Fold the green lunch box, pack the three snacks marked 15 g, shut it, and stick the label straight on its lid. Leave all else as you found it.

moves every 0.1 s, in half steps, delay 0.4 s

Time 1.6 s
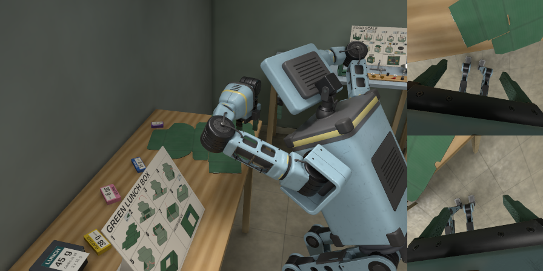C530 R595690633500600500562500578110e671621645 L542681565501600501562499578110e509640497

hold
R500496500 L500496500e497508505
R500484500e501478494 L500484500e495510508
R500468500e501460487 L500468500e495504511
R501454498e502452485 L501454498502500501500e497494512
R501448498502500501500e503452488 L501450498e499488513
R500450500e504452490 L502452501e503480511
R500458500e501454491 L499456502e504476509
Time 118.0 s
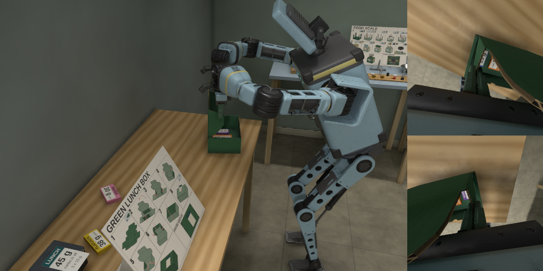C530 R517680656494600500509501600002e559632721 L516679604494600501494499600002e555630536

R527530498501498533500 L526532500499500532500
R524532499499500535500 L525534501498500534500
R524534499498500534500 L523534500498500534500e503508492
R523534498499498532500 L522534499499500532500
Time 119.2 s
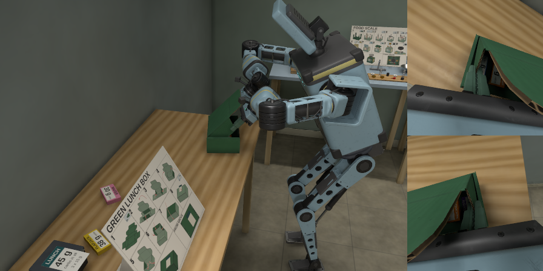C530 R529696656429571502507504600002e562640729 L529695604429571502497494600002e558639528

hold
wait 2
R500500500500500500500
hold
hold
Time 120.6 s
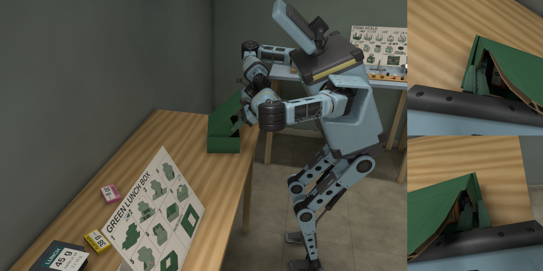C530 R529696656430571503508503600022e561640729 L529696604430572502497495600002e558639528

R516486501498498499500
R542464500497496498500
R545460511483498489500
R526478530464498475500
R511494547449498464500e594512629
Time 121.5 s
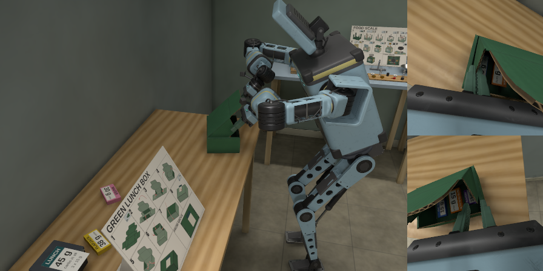C530 R536689660439578488507521597022e573640746 L529696604430572501497496600002e558639528

R499486528442500461500
R499480516442500461500
R501474506442498461500e530536512
R503468492441498463500e517536506
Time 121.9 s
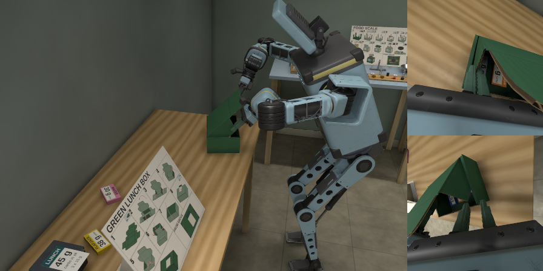C530 R537688671465578448519560578042e595644765 L529696604430572501497496600002e558639528

R502462482440498460500
R500458477442498461500
R502454473441496463500
R504456472441496463500e493562484
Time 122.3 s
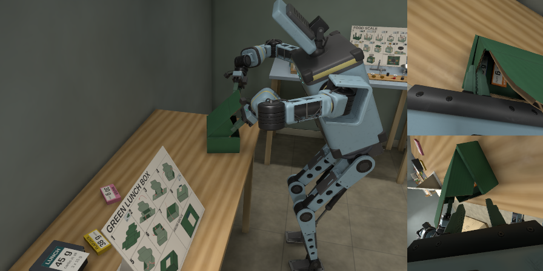C530 R537683673483556419539580547044e603650768 L529696604430572501497496600002e558639528

R502456471442498461500e495580478
R501468479457498471500e500566481
R504486490480498487500
hold
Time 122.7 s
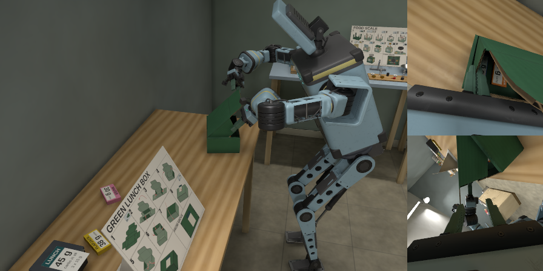C530 R537675668494524403557580516044e602660766 L529696604430572501497496600002e558639528

R501500498
hold
R501500498
R498500480499500497500
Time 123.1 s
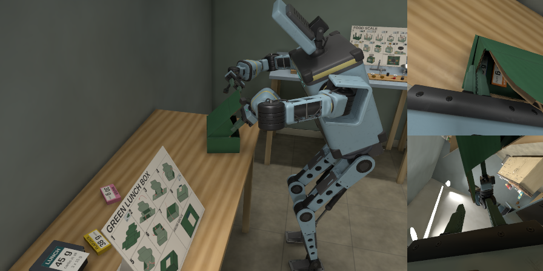C530 R537670665497500400570572498044e602668764 L529696604430572501497496600002e558639528

R493500451499500494486e474530474
R491498438500500496500e469542467
R494500445501500498480e475538468 L500502500501500498520
R498500461e483526478
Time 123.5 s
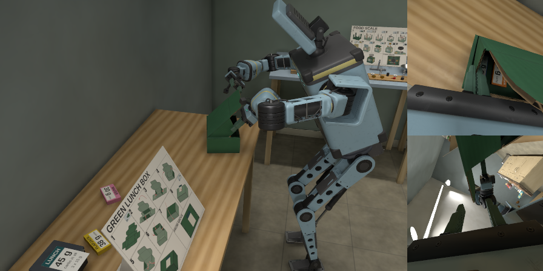C530 R537670664497500400570571498044e601669763 L529696604430572501497496600002e558639528

R499500476500500500484e491518485 L498500499
R498500487
hold
R501502498 L518482497
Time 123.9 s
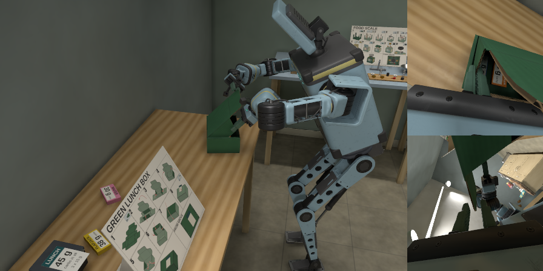C530 R535669653497500400571570498016e595676757 L529696604431572501497495600016e558639528

L543456491500502500500
L542454467497516498500e533456450
L518478433491538492500e578464389
L497496414490550489478e615480364
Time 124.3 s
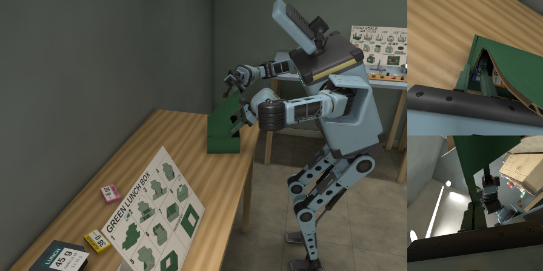C530 R535669651497500400571570498002e594678756 L529695604431572501497495600022e558639528

L481502425490554489500e614488385
L462498444489554491500e591492422
Re497498501 L446502462489552491500e558498456
Re497498501 L428500479491550492500e519490488
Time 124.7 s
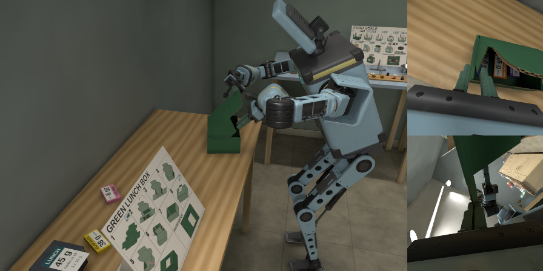C530 R535669651497499400571570497002e594678755 L535689591436575513520500598021e573632509

L417502493489550491500
L413500507488552493500
L415506520488554493500
L417512531489556491500
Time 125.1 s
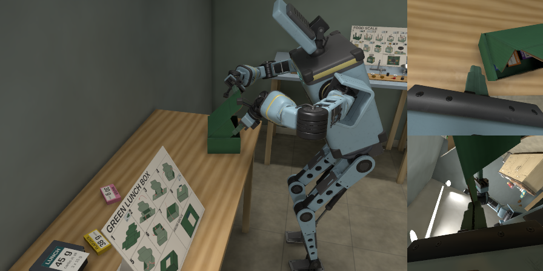C530 R536669650497499400571570498002e594678755 L526689583447580528551504586000e586631498

L423518549487560490500
L430526567486562492500
L442530579486562492500
L454530582489558491500
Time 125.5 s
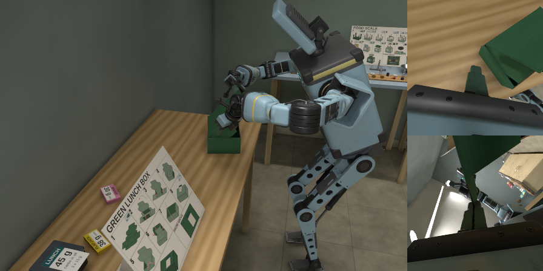C530 R536669650497499400571570498002e594678755 L508690585465586538580506560000e574629508

L463530586490552494500
L479536598493534496500
L496542613496516500500e471522607
L512544613e484514587
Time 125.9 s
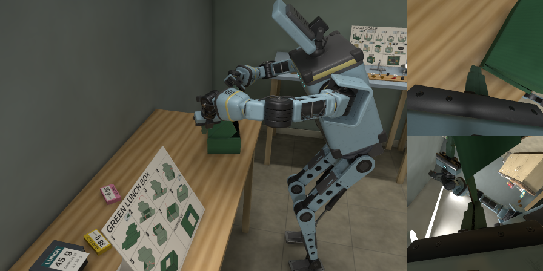C530 R535669650497499400571570498002e594678755 L493696602493591540599502513000e556636532

L521538603e490514569
L529526579e494510543
R502504501501500506500 L531516557e497504524
R509514501502502532500e516530493 L520504540e498498518
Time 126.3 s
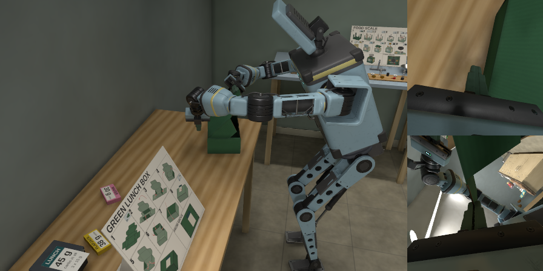C530 R535669650497499400571570498002e594678755 L491703622502593538600500496000e549642555

R516524501501502559500e526546488 L509500531
R518532502501502574500 L504500531
R514532500501502578500 L504500535
R509534501501500578500 L504500535
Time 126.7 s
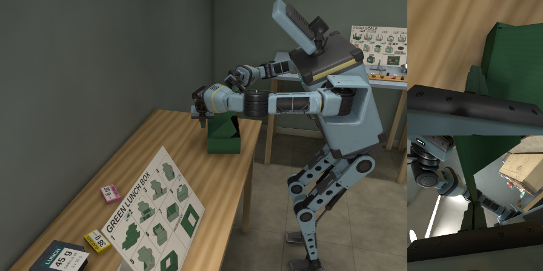C530 R536670650497500400568573498002e595680755 L497708638501593537600500497000e549643563

R503532499501500578500 L504500531
R498534499501500578500e514536478 L505500519
R497534498501500578500e510534476
R489532498501500578500e506534471
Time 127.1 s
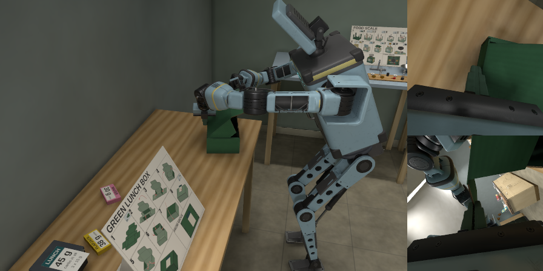C530 R540677650497500400515599499002e601690752 L498708646501593537600500497000e549643569

R487528499501500574512
R487520499501500559500
R489512498504504540500 L502500501
R493508500522518518500
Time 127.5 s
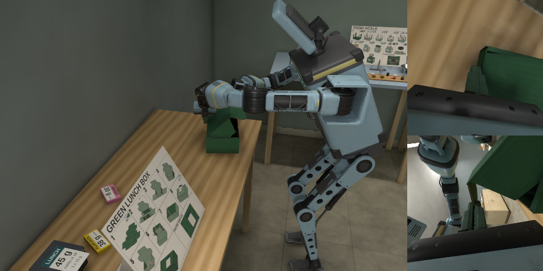C530 R539684651497500400466594501002e604697747 L498708648501593537600501497000e549644571

R497504501539534505500
R499502502539538501500e497414573
R498502503533532499500
R498504503532528498500
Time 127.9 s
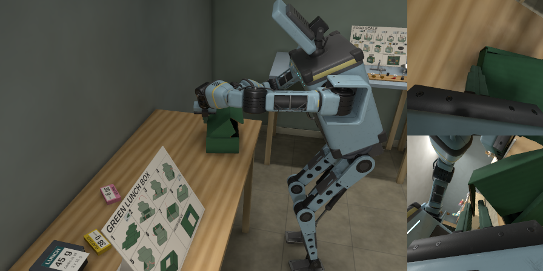C530 R537687650495502400433574505014e605699746 L498708648501593537600501497000e549644571

R499502506532528498503
R499502506532530498500
R497502505532530498500
R494504506533532499503
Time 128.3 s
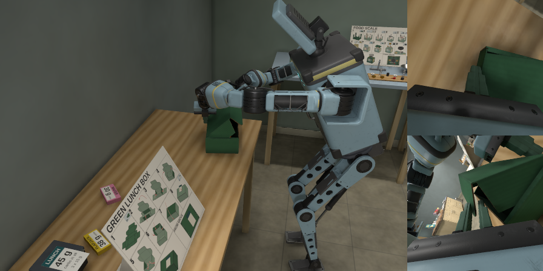C530 R537688651471529409438567541014e603683758 L499708648501593538600500497000e549644571

R491506511536536499500
R488506516536532503513
R481510519531502515500
R474514515525470525520
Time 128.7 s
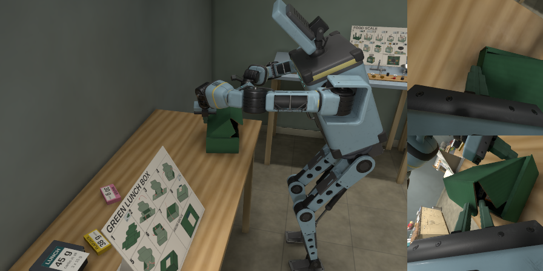C530 R537688652454548426450555567021e598681756 L499708648501593537600500497000e549644571

R467512512523450531500
R465506507523440535526
R464496501522438537500
R468492492523440535519
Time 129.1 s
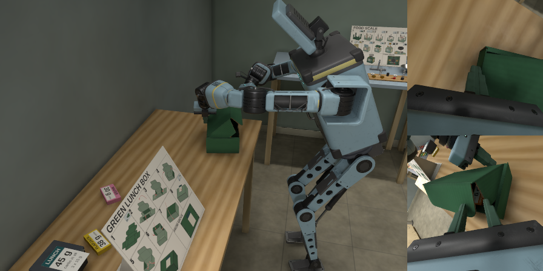C530 R535689655443560443454534582042e594679754 L499708648501593538600501497000e549644571

R475488484522440537500
R485486479523438538500
R496486476523438538500
R505490477520442536486
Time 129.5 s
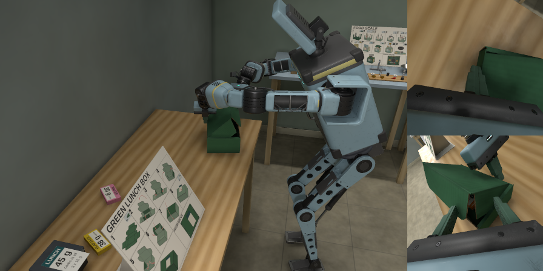C530 R528689656456557430418507557082e592672757 L499708648501593538600501497000e549644571

R508502484512464522500
R506512494505486510481
R503518499
R503522499501500503493
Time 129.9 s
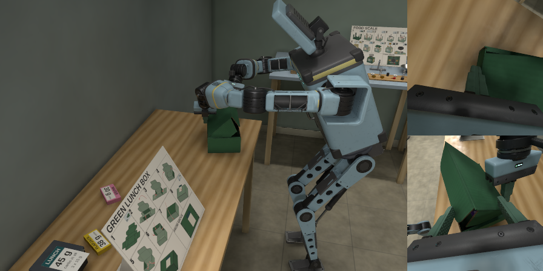C530 R526686651474560424404476514087e584669752 L499708648501593538600500497000e549644571

R501528498501502503500
R501530498501502503500
R500528500
R500526500500500500503 L500500500
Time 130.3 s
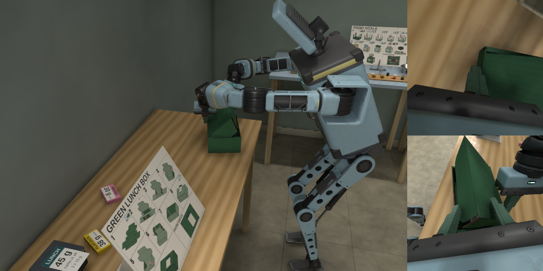C530 R527688650477561424405468503057e584670752 L499708648501593537600500497000e549644571

R500526500
R501524498
R500518500499500497497
hold
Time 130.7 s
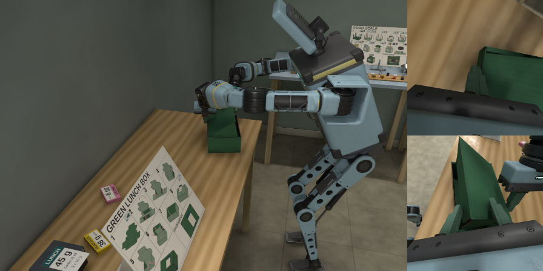C530 R527692650475560424406465503057e586672752 L499708648501593538600500497000e549644570

R498506499
hold
hold
hold
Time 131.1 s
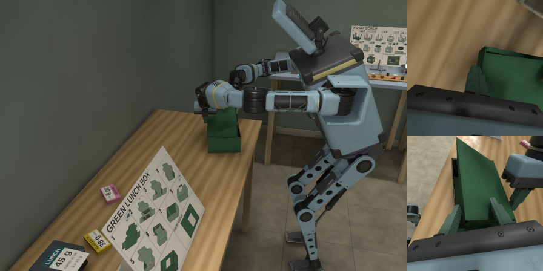C530 R528696650476559423406465503058e587674752 L499708648501593537600501497000e549644570

R507510500503502495520
R517514499507504493530 L498496499
R522514499509504489500 L495476497496500500500
R520512498511504483500e489488495 L489454488493500500530
R517516499510502480500e484488492 L487440471491500499500
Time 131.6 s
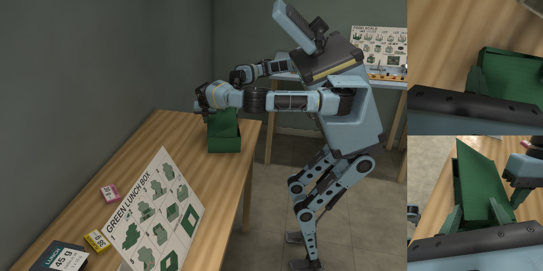C530 R529697650476561425406467503070e587674752 L499708648501593538600500497000e549644570

R514522500511502479500 L490440451488500500500
R510524499509502477500 L496454431488500500500e502458459
R508520498505500480500 L501468418488500500500e505462442
R507522500502500485500 L505478412488500500500e507470436
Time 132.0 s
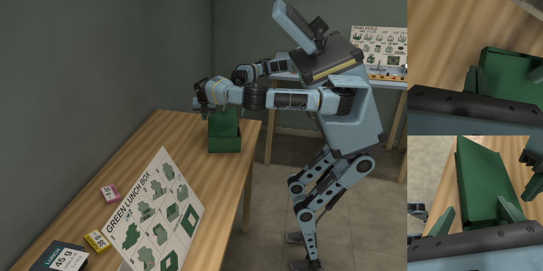C530 R532698650480567429403475503089e585672752 L497700645501594534600500497016e549639571

R506524499501500491500 L506480414488500500500e510474438
R503522499500500496500 L504478422490500501500e509478447
R503518499 L505484430491500499500e509484456
R503514499 L504486444494500499500e509488463
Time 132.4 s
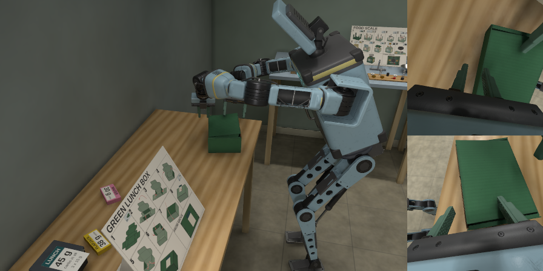C530 R534703650489572432401487503089e583672750 L497692629501597525600500497030e550631559

L501488456494500499500e511488471
R503514499 L501496475e504496486
Le502494497
L500504500
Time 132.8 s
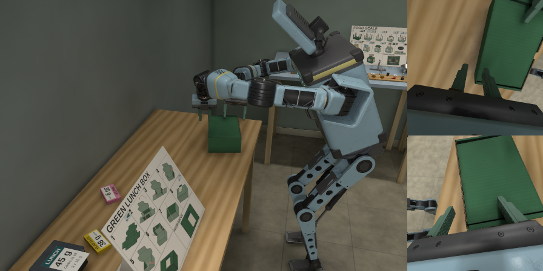C530 R534705650488572432401487504089e584673750 L498688613500598519600500497030e552627549

hold
hold
hold
L497500501
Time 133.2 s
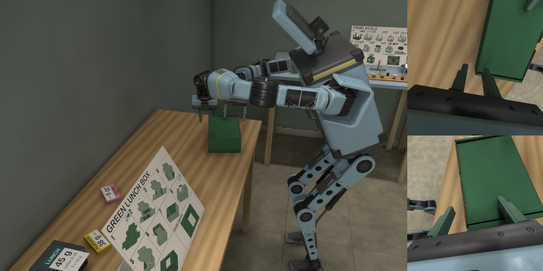C530 R534705650488572432401487503088e584673750 L498687611501598517600500497030e553626547

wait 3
R503476511 L491480476507506511516
R502440527504500493460 L485458448516512524500
R494420555518500494460 L480440426521516534500
R491430586533500492460 L481434417525518539500
R487442608541500490460 L479430416527520540500e564502389
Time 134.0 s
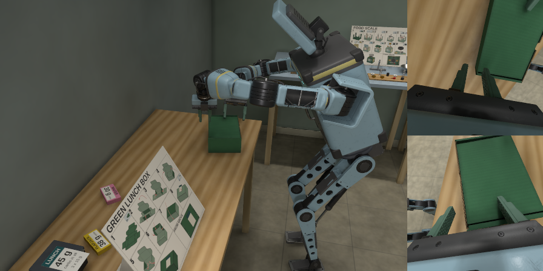C530 R534705650488572432401487503089e584672750 L498687610500598518600501496031e554625545

R487452616547500489471 L477430415525520539500
R485456615546500491500 L476428417525520539500
R486460609543500491500 L477434415527520540500
R489466590537500493500 L477430415527520540500
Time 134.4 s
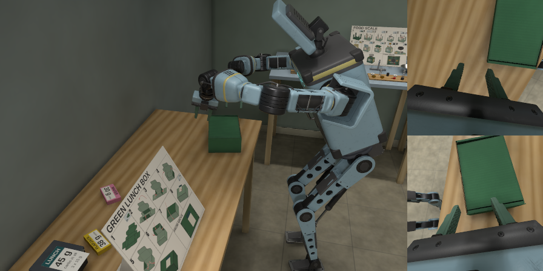C530 R533689664492583444400492502050e583660754 L493674594478591535595528487046e565625521

R493474569529500495500 L478430414527520540500
R495486539518500497500 L478432418525518539500e537528464
Re498488499 L478438425523518535500e526522474
L481446439519516530500
